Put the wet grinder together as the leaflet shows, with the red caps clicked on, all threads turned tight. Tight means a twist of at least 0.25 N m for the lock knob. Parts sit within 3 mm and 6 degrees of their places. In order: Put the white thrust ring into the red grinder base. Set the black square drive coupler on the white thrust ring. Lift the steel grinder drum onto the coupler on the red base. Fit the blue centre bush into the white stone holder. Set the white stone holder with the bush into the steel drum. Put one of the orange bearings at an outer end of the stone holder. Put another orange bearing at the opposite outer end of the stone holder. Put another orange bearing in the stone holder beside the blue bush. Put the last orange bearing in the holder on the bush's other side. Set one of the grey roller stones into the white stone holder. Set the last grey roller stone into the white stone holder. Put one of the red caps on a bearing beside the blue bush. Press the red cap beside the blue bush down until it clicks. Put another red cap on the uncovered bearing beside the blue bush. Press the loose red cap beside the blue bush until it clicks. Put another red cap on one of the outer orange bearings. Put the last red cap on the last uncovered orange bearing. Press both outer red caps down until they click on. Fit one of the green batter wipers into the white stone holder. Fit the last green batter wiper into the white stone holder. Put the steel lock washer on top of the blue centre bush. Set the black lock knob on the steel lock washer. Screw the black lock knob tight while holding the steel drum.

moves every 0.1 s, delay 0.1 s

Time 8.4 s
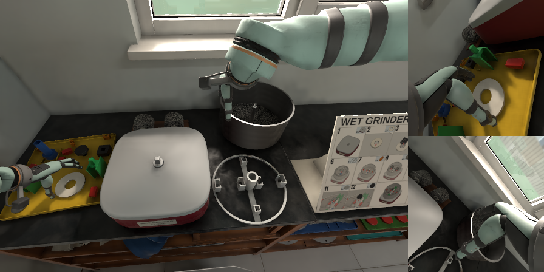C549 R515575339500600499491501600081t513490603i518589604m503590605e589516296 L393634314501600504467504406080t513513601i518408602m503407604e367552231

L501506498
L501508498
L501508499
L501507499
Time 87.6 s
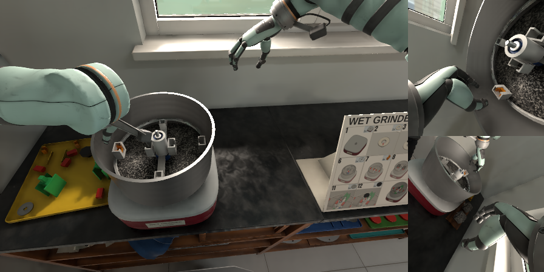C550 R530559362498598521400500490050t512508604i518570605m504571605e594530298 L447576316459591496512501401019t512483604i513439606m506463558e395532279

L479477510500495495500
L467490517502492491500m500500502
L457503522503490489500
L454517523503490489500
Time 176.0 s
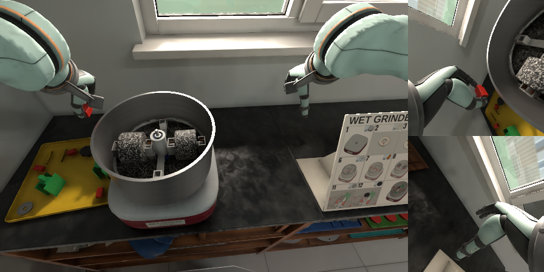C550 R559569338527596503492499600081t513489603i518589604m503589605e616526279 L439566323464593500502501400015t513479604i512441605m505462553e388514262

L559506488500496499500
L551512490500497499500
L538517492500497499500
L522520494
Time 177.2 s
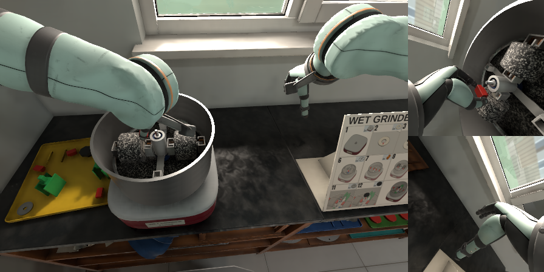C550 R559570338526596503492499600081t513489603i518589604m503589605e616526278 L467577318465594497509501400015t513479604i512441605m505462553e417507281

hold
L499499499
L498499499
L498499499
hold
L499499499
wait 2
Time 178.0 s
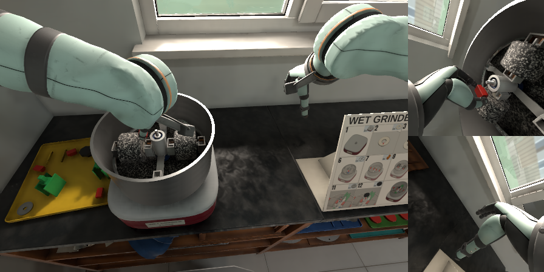C550 R559570338526596503492499600081t513489603i518589604m503589605e616526279 L467577318465594497509501400015t513479604i512441605m505462553e416507281

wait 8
Lt499487496i502514496
hold
hold
L499507499500500501500
L500515499499500502500t502486497i502513497
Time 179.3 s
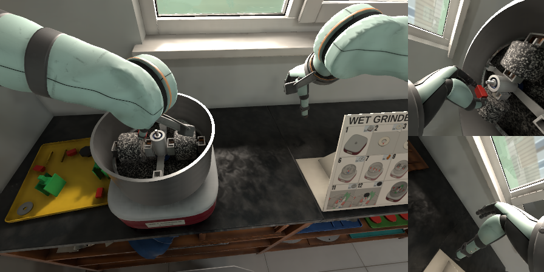C550 R559570338526596503492499600081t513489603i518589604m503589605e616526279 L467577318465594497509501400015t511480604i512442605m505462553e416507281

L500518500499501503500
L500517500499501502500
L499514499
L499510498
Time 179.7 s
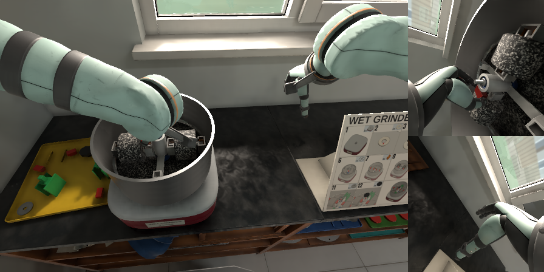C550 R559570338526596503492499600081t513489603i518589604m503589605e616526278 L467585318461592496509499400015t512479604i513441605m505462553e419511284

L499505498500500500500
L499501499
L499500499
hold
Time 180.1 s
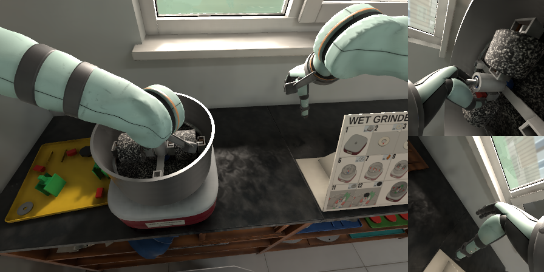C549 R559570338526596503492499600081t513489603i518589604m503589605e616526279 L467588318461592496509499400015t512479604i513441605m505462553e420512286

hold
hold
hold
Lt503487497
hold
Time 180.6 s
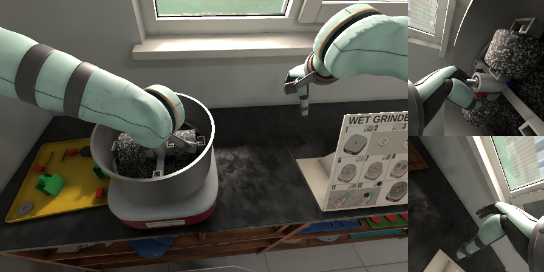C549 R559570338526596503492499600081t513489603i518589604m503589605e616526279 L467588318461592496509499400015t512479604i513441605m505462553e420512286

Lt502489498i501511498
L499501499t500496499i500504499
L499502499t499500500i500499500
Lt500501500
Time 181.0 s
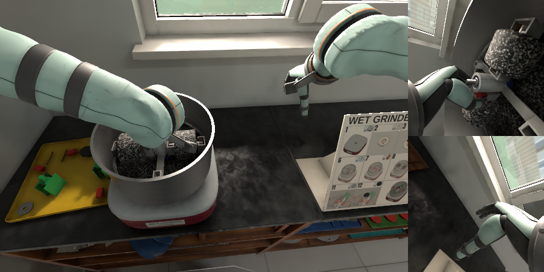C549 R559570338526596503492499600081t513489603i518589604m503589605e616526279 L467588318461592496509499400015t512480604i512441605m505462553e420512286

Lt500502500i500498500
Lt500502500i500498500
L499497499t500505500i500496500m500500501
L499489498t501504500m500501505
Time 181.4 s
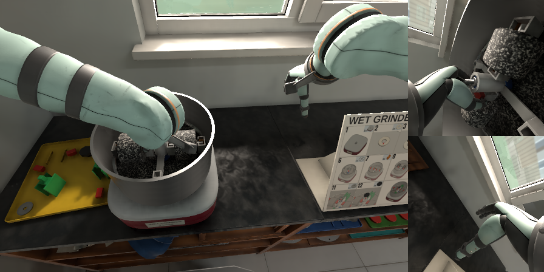C550 R559570338526596503492499600081t513489603i518589604m503589605e616526278 L467589318461592496509499400019t511482604i512439605m505462553e420513286

L499481498
L500483493m500500505
L500491487m500500505
L500498485m500500505e501498499
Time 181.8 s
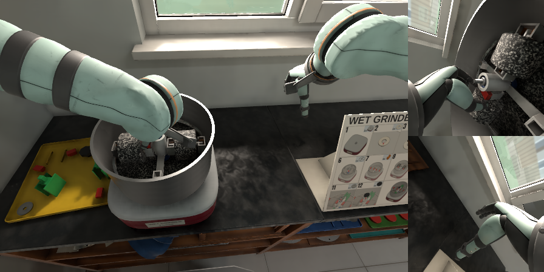C550 R559570338526596503492499600081t513489603i518589604m503589605e616526278 L467583317462592496509499400023t512486604i512435605m505463557e419509283

L500502486t501500500e502501501
L499505491e502502502
L499507496e502505504
L498508498e501508505
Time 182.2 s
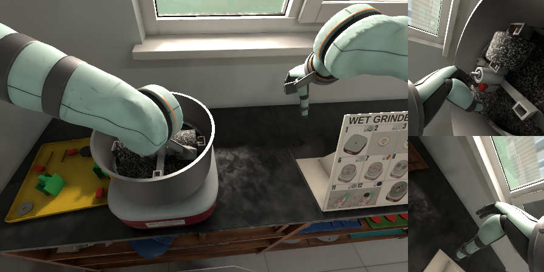C549 R559570338526596503492499600081t513489603i518589604m503589605e616526279 L467584312461592496509499400024t513486604i512435605m505463562e420508283

L497511498i501500500
L496515499i502501500
L495517499
L495518499i503502501
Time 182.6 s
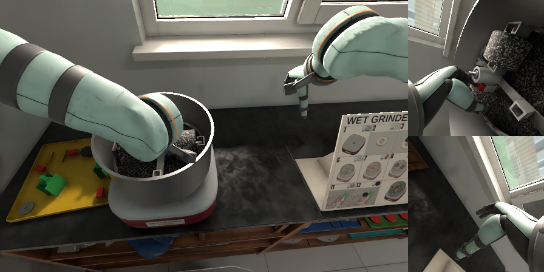C549 R559570338526596503492499600081t513489603i518589604m503589605e615527280 L467586313461592499508502400024t513486604i511434604m505463562e420510285

L498500502500500500500t500502500i503501502
L498500503i503502502
L498502502t500501500
hold
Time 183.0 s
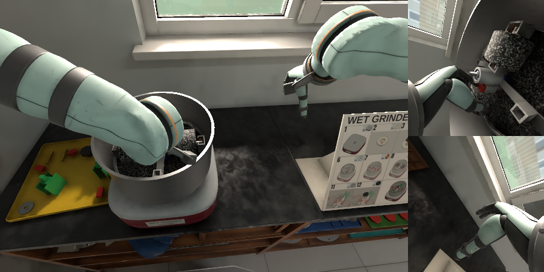C549 R559570338526596503492500600081t513489603i518589604m503589605e615527279 L467585314460592502508505400024t513487604i513437605m505463562e421509284

Li501497501
R499498498 Li501497501
L499502499
L498500500i502498501
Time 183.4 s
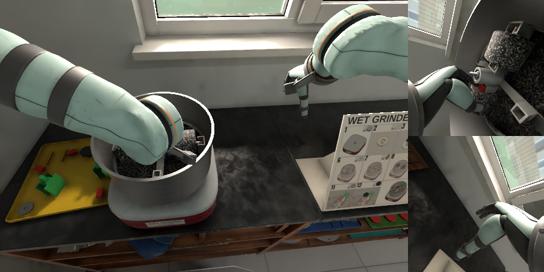C549 R559570338526596503492499600081t513489603i518589604m503589605e615527279 L467585313461592501508504400025t513487604i513435605m505463562e421509284

L498500500
L499499499
Li501497500
L499500499
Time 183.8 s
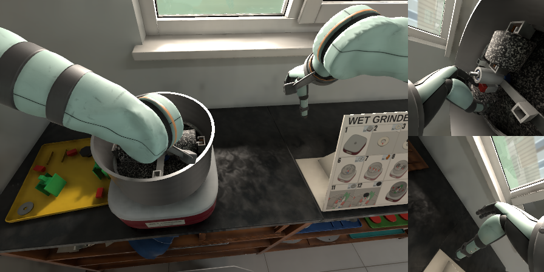C549 R559570338526596503492499600081t513489603i518589604m503589605e616527279 L467585313461592500508504400025t513487604i514435606m505463562e421508284

hold
Li500498500
hold
Li499498500
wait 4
Li500498499
hold
Lt500499500i500500499
L499498499t500496500i500504500
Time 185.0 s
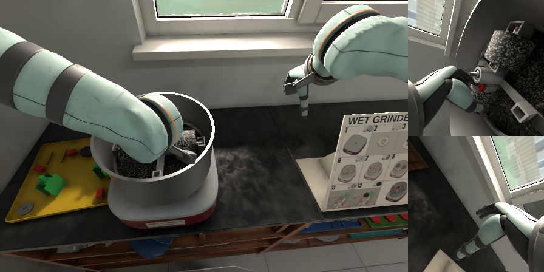C549 R559570338526596503492499600081t513489603i518589604m503589605e616527279 L467585313461592500508503400026t513487604i513433605m505463562e421508284

L499495499t501492499i501509500m500500498
L499486499t501487498i501513499m500500497
L498476499t500502500i500499500m500500501
L490471500501497499500m500500502
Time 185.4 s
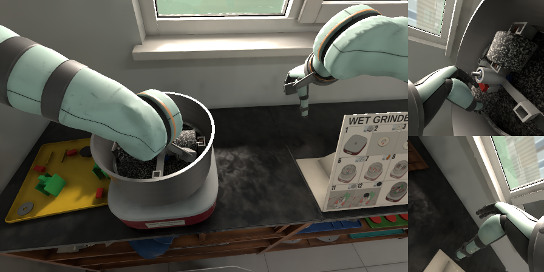C549 R559570338526596503492499600081t513489603i518589604m503589605e616527278 L467583313461592499508503400015t513480604i514441605m505463561e420507282

L480472502501493499500i499493501m500500502
L464476504500487498500
L450480507500483497500
L441487508500480497500e462507478
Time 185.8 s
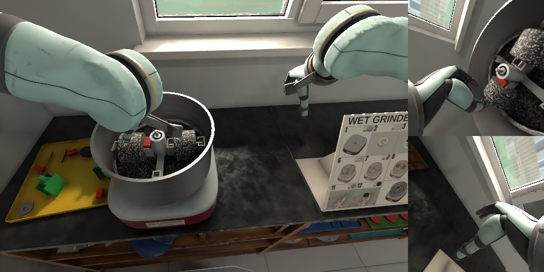C549 R559570338526596503492499600081t513489603i518589604m503589605e615527279 L458572314463593496519503402023t513485604i513436605m505463562e411502274

L438494508500478497500
L439504508501479498500
L442515508501480498500
L444523508502480498500
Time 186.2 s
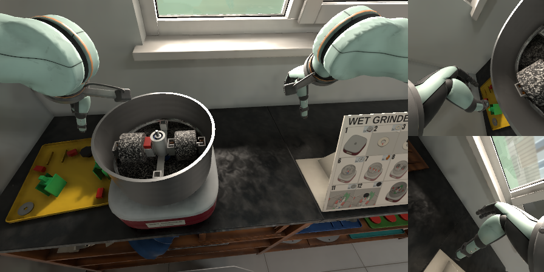C549 R559570338526596503492499600081t513489603i518589604m503589605e616527279 L433570318471595486548502412023t513486604i513436605m505463562e396506264

L445530507502481498500
L446533506502482498500
L447533506502482499500
L449536506502482499500
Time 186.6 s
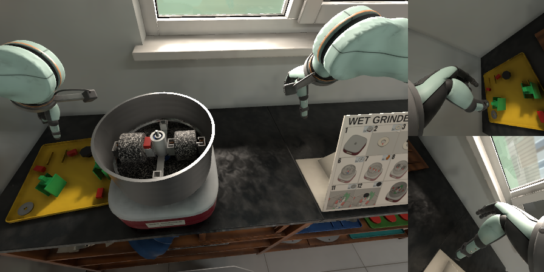C549 R559570338526596503492499600081t513489603i518589604m503589605e616527279 L409582321480596481571500430023t513486604i513436605m505463562e386515260

L452539506502483499500
L454542506503484499500
L456544505503485499500
L457545505503485499500
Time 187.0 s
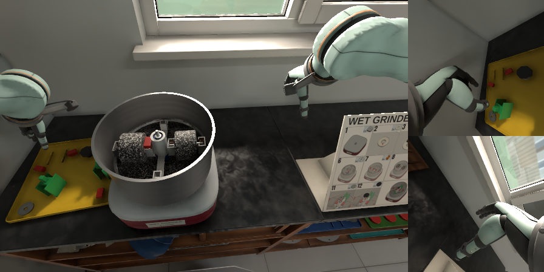C549 R559570338526596503492499600081t513489603i518589604m503589605e616527279 L388599324488597479587500451023t513486604i513436605m505463562e382524260

L457545505503485500500
L458544505503486500500
L461542504503487499500
L469535503502489500500
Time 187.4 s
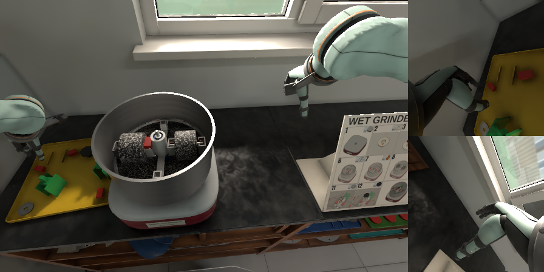C549 R559570338527596503492499600081t513489603i518589604m503589605e616527279 L369619326495598480596499472023t513486604i513436605m505463562e382535265

L480525502502493501500
L491514500
L498504499501499500500
hold
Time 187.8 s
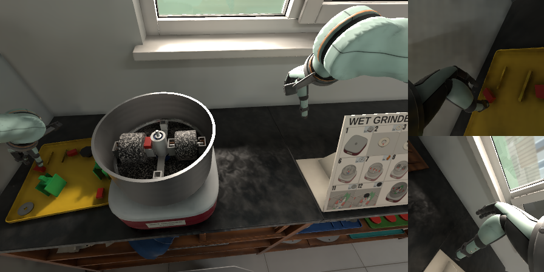C549 R559570338527596503492499600081t513489603i518589604m503589605e616527278 L360630327497598481599500483023t513486604i513436605m505463562e383544269

L501499499
hold
hold
hold
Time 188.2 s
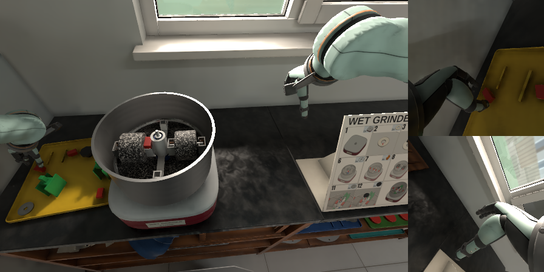C549 R559570338527596503492499600081t513489603i518589604m503589605e616527279 L359631327498598481599499484023t513486604i513436605m505463562e383544269

hold
L501498499
L502497499
hold
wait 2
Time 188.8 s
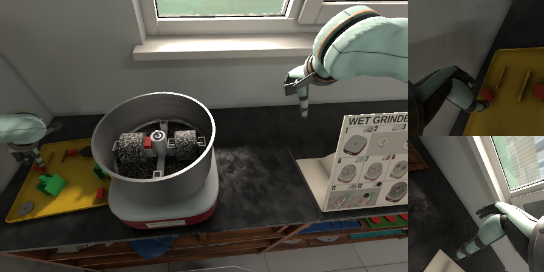C549 R559570338527596503492499600081t513489603i518589604m503589605e616527279 L360631327497598482599499484023t513486604i513436605m505463562e383544269

L501498499
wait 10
L502500498
L503502497499499501500
L502503497
L501504498
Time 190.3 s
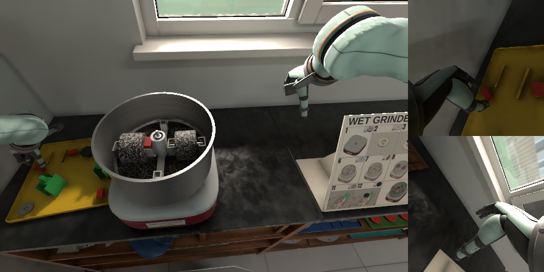C549 R559570338527596503492499600081t513489603i518589604m503589605e616527279 L361632327497598481599500484023t513486604i513436605m505463562e383544270

L501508499
L501511499
L500507499
hold
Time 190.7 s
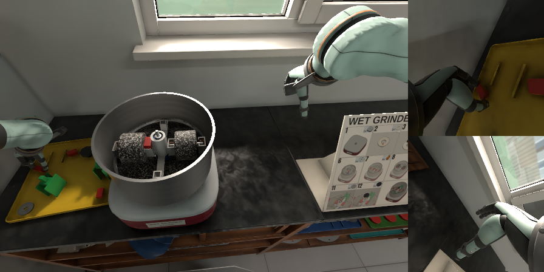C549 R559570338527596503492499600081t513489603i518589604m503589605e616527279 L361636326497598480599500485023t513486604i513436605m505463562e384547271

hold
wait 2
L501499499t500499500i500501500
L500501499t500495500i500505500
hold
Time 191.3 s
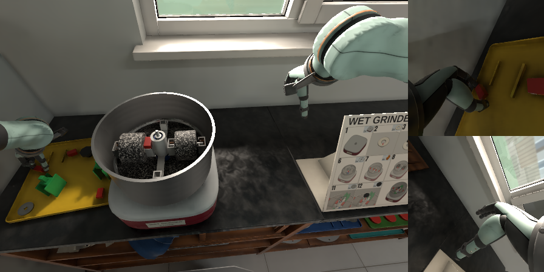C549 R559570338527596503492499600081t513489603i518589604m503589605e616527279 L361636327497598481599500484023t513485604i513436605m505463562e384547271

Lt500496500i500505500
L501498499t500496500i500505500
Lt500501500i500501500
Lt500496499i501505499m500500499
L501496499t500490498i501510497m500500497
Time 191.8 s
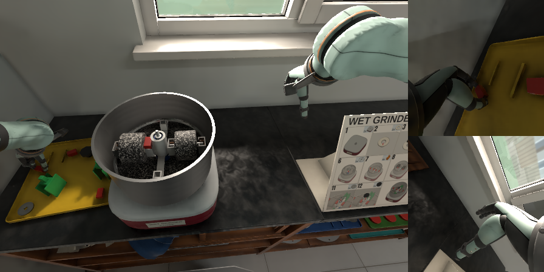C549 R559570338527596503492499600081t513489603i518589604m503589605e616527279 L361637327497598481599500484017t513481604i513440606m505463562e384548271

L505486499501501500500t501486497i502513496e501490501
L511474498501503500500i501512497m500500497
L523463497500507500500t501486497i501512497m500500497
L535456497499511500500
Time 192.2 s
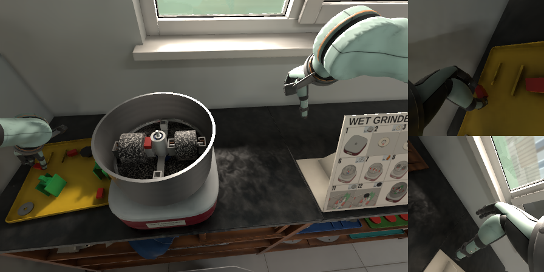C549 R559570338527596503492499600081t513489603i518589604m503589605e616527278 L363631326496598482598500482015t513481604i513442605m505463559e384543270

L542453496499513500500t501487497m500500497
L544452496500513499500
L544452496500513499500
L544452496499514500500m500500498
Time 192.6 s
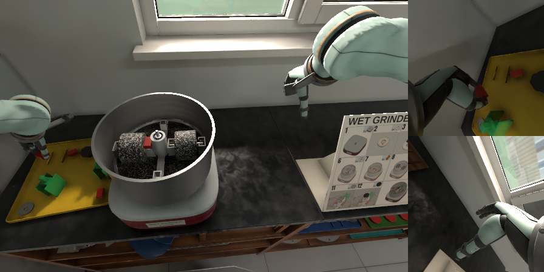C549 R559570338527596503492499600081t513489603i518589604m503589605e616527279 L380612326493598483594500465015t513480604i512442605m505463556e382531264

L545453496499514500500
L547454496499514499500
L549456496499515499500m500499498
L550458496499516500500e515478505
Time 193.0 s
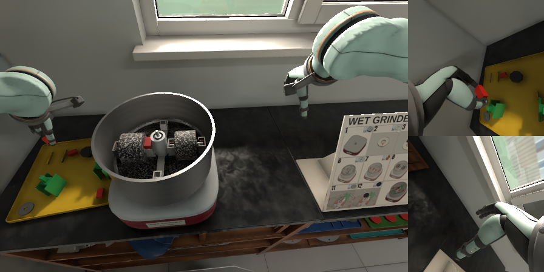C549 R559570338527596503492499600081t513489603i518589604m503589605e616527279 L402590324489598485582500443015t513480604i512442605m505463554e385519260

L551460496499516500500e518477507
L551460496499516499500
L551462496499516499500
L552468495499516500500
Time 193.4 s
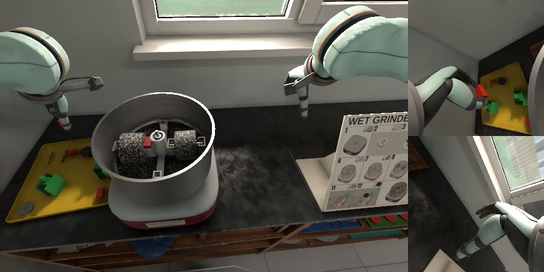C549 R559570338527596503492499600081t513489603i518589604m503589605e616527279 L420575323486598487568500427015t513480604i512442605m505462553e390511262

L556480495500517500500
L560491495500519499500
L562499495499520499500
L563503495499520499500
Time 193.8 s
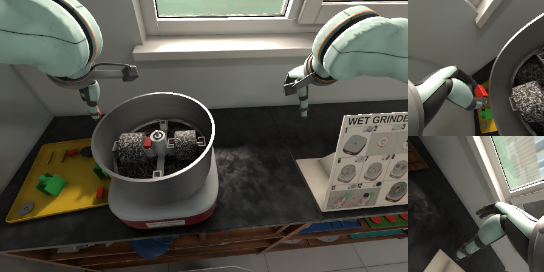C549 R559570338527596503492499600081t513489603i518589604m503589605e616527279 L445566322483598491547500412015t513480604i512442605m505462553e400504268

L562505494500520499500
L559506494500519499500
L547510495500515499500
L532515497500510499500
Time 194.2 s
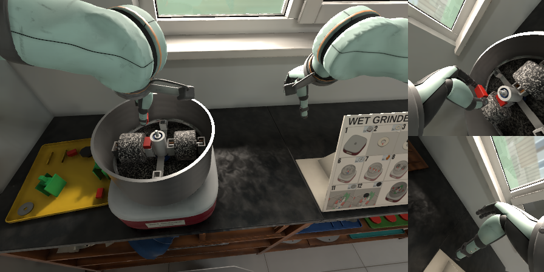C549 R559570338526596503492499600081t513489603i518589604m503589605e616527279 L471568320480598495519499402015t513480604i512442605m505462553e416503277

L517519498500506498500
L506520499
L500513499
L499504498500500500500
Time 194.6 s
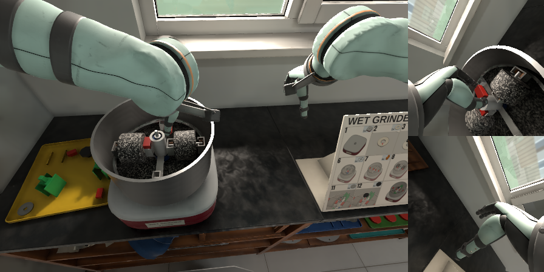C549 R559570338526596503492499600081t513489603i518589604m503589605e615527279 L481576320481598497509499400015t513480604i512442605m505462553e422507283

hold
hold
hold
hold
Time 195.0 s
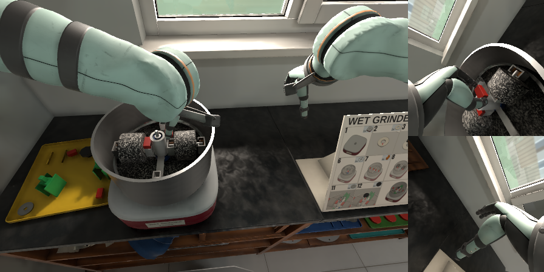C549 R559570338526596503492499600081t513489603i518589604m503589605e616527279 L481578320481598497509499400015t513480604i512442605m505462553e422508284

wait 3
L498499499
hold
L498499499
hold
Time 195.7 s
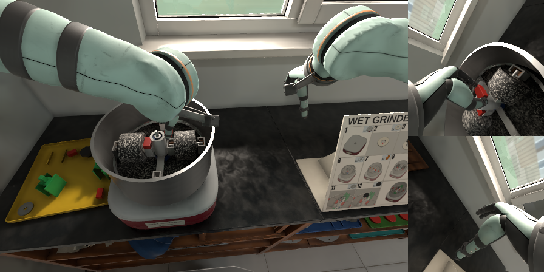C549 R559570338526596503492499600081t513489603i518589604m503589605e616527279 L481578320481598497509499400015t513480604i512442605m505462553e422508284

hold
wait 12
L499506499500501499500
L499513499500502498500
L498516498500502497500
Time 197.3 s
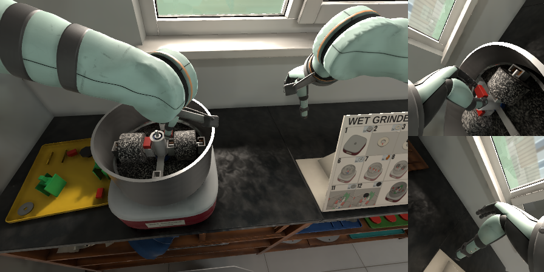C549 R559570338526596503492499600081t513489603i518589604m503589605e616527279 L480579320481598497509499400015t513480604i512442605m505462553e421509284

L498516498501502497500
L499513499t500487497
L500509499
L500505499
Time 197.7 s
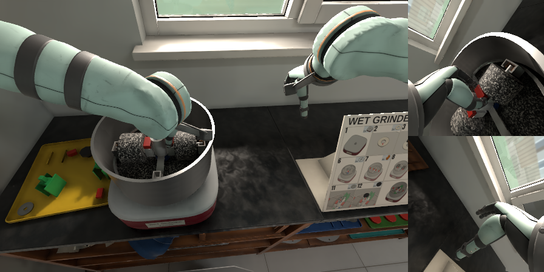C549 R559570338526596503492499600081t513489603i518589604m503589605e616527279 L480586320484599498506499400015t513480604i512442605m505462553e420514286

L499502498
hold
L499499499
hold
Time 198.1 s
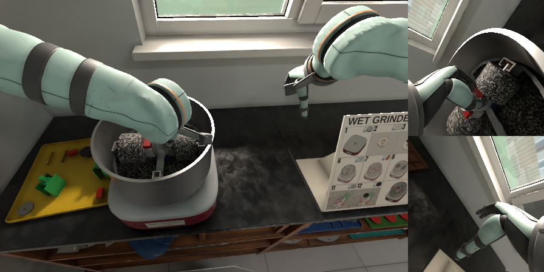C549 R559570338526596503492499600081t513489603i518589604m503589605e616527279 L480588320484599498506499400015t512480604i512442605m505462553e420515287

hold
hold
hold
hold
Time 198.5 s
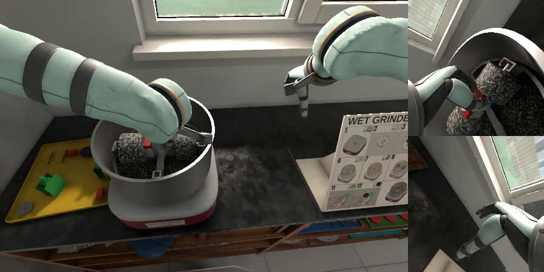C549 R559570338526596503492499600081t513489603i518589604m503589605e616527279 L480588320484599498506499400015t512480604i512442605m505462553e420515287

hold
L499500499t501491498i502509498
L499501499t500497500i500503500
Lt500501500i500499500
Lt500501500i500499500
Lt500502500i500498500
L499498499t500502500i500498500
L499488498t500504500i500496500
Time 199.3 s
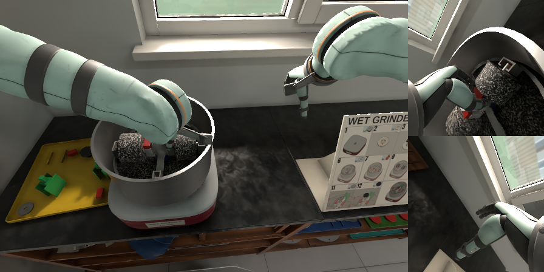C549 R559570338526596503492499600081t513489603i518589604m503589605e616527279 L480589320484599498506499400018t512482604i512440605m505462553e420515287

L500480497t500503500i500497500m500500501e495493495
L500484492m500501505
L500492486t501501500i500499500
L500498485m500500505
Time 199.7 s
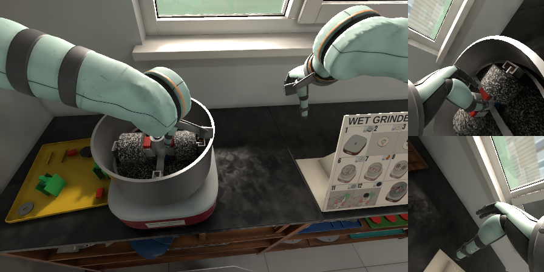C549 R559570338526596503492499600081t513489603i518589604m503589605e616527279 L480583318485599498506499400023t512485604i512437605m505462554e419512285

L500502487m500500505
L500506491
L500507496m500501503
L499508499
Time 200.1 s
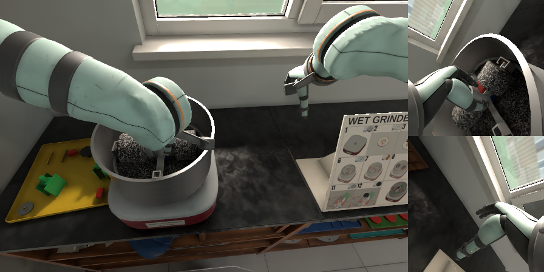C549 R559570338526596503492499600081t513489603i518589604m503589605e616527279 L481584314484599498506499400023t513486604i512436605m505463560e420511285

L498509499i501499500m500500501
L497512498
L497514499
L497514499i501499502
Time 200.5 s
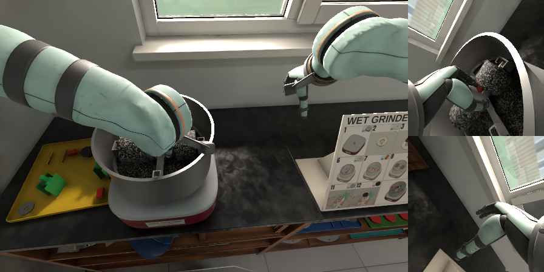C549 R559570338526596503492499600081t513489603i518589604m503589605e615527280 L481586314484599501506501400023t513486604i512436604m505464562e420512287

Li502499502
Li502499503
L498500501500500500500i502498502
R498499501
